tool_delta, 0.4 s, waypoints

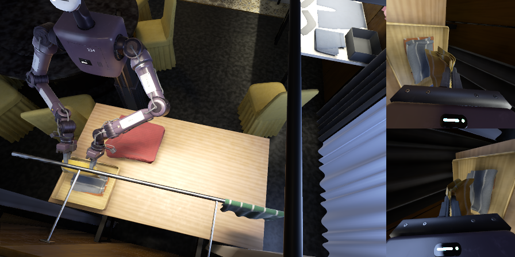R -654 1237 397, -12 64 -75, 13 76 63, 4. L -511 1236 365, -32 63 -70, -13 -77 -63, 4. Base. Camera 2265, 4 89 45, 100 -4 0

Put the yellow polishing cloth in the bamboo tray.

R511473614504500500501 L514526613496499501496 B500500500
